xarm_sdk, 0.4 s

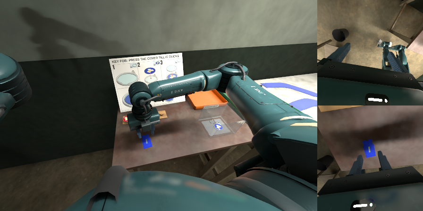R 364 -64 68, 0 -1 -100, -3 -100 1, 44. L 354 456 301, 0 0 -100, 0 -100 0, 110. Base. Head -20 43. Camera 107 -28 467, 69 -25 -68, -34 -94 0
right.set_servo_cartesian([364.2, -64.0, 67.6, 179.6, 0.0, -1.6])
right.set_gripper_position(341)
left.set_servo_cartesian([353.5, 455.9, 301.3, -179.9, 0.0, 0.0])
left.set_gripper_position(850)
base.move(0.0, 0.0, 0.0)
head.move(-20.0, 42.9)

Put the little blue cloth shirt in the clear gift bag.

right.set_servo_cartesian([365.1, -62.9, 63.0, 179.9, -0.2, -1.6])
left.set_servo_cartesian([353.4, 455.7, 301.2, -180.0, 0.0, 0.0])
base.move(0.1, 0.0, 0.0)
